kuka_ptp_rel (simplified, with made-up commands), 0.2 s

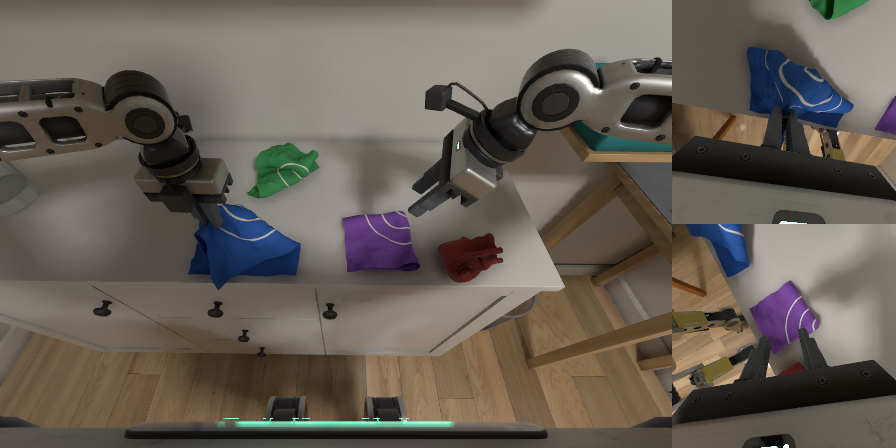R joints 92 57 -99 119 93 -58 -14, 406 -134 951, 12 41 -91, 96 -28 0, 40. L joints 88 54 -100 114 84 -80 58, 395 214 903, 0 0 -100, -4 -100 0, 8. Torso joints 423. Base. Head 0 54. Camera 113 0 1286, 58 0 -81, 0 -100 0

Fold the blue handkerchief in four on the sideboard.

R: PTP_REL {A1 0.02, A2 0.00, A3 0.00, A4 0.04, A5 -0.02, A6 -0.01, A7 0.05}
L: PTP_REL {A1 1.18, A2 1.85, A3 0.87, A4 -0.16, A5 1.52, A6 -1.47, A7 -1.84}
L: GRIP(4.4)
